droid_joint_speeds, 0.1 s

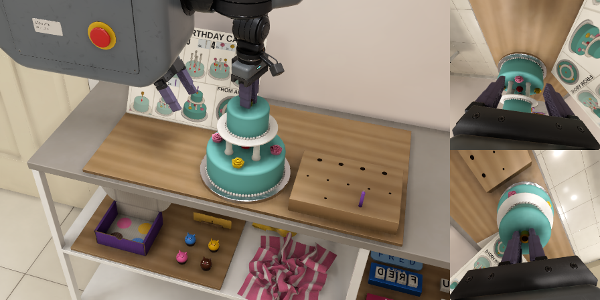R joints 83 42 -115 119 -66 -19 94, 346 -194 262, 0 0 -100, -94 34 0, 19. L joints 58 31 -95 96 -46 -8 44, 379 -2 207, -8 -51 -85, 99 -16 1, 80. Torso joints 729. Base. Camera -750 -444 1054, 73 21 -65, 28 -96 1

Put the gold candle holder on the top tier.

[-0.01, -0.01, 0.00, -0.02, 0.01, 0.00, -0.01, 0.64, 0.00, 0.00, 0.00, 0.00, 0.00, 0.00, 0.00, 0.15, 0.000, 0.000, 0.000, 0.00]
